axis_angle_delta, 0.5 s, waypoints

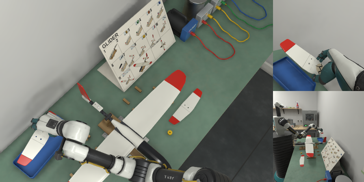R 648 -314 220, 35 -7 -93, 92 -19 35, 51, tips 15 14 124, 24 81 125, 7 80 125, -10 43 56, -22 42 51. Base. Camera 246 10 1441, 5 -43 -90, -98 -19 3

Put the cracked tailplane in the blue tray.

position: 2.8 -1.6 -14.9; rotation: 0.24 0.82 -0.51 21.3; gripper: 3.6; thumb: 0.1 1.7 -0.3; index: 0.0 -1.0 -0.1; middle: 0.0 -0.8 -0.1; ring: 0.0 0.0 0.0; little: 0.1 -0.1 0.1
base: 0.0 0.0 0.0
